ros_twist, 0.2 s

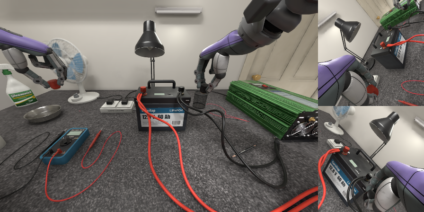R 497 -134 252, 17 0 -99, 92 35 16, 14, tips 14 33 124, 23 63 125, 5 62 125, -10 43 56. L 502 306 263, 20 1 -98, -70 70 -14, 14, tips 13 -33 124, 23 -61 125, 6 -62 126, -10 -43 56. Base. Head 0 29. Camera 201 0 348, 88 0 -48, 0 -100 0

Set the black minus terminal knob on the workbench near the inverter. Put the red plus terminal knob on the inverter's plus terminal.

right_twist: {linear: {x: 0.000, y: 0.000, z: 0.000}, angular: {x: 0.00, y: 0.00, z: 0.00}}
right_gripper: {position: 0.000}
right_thumb: {thumb_x: 0.000, thumb_y: 0.000, thumb_z: 0.000}
right_index: {index_x: 0.000, index_y: 0.000, index_z: 0.000}
right_middle: {middle_x: 0.000, middle_y: 0.000, middle_z: 0.000}
right_ring: {ring_x: 0.000, ring_y: 0.000, ring_z: 0.000}
left_twist: {linear: {x: 0.000, y: 0.000, z: 0.000}, angular: {x: 0.00, y: 0.00, z: 0.00}}
left_gripper: {position: 0.000}
left_thumb: {thumb_x: 0.000, thumb_y: 0.000, thumb_z: 0.000}
left_index: {index_x: 0.000, index_y: 0.000, index_z: 0.000}
left_middle: {middle_x: 0.000, middle_y: 0.000, middle_z: 0.000}
left_ring: {ring_x: 0.000, ring_y: 0.000, ring_z: 0.000}
cmd_vel: {linear: {x: -0.004, y: -0.026}, angular: {z: -0.03}}
head: {pan: 0.00, tilt: 0.00}
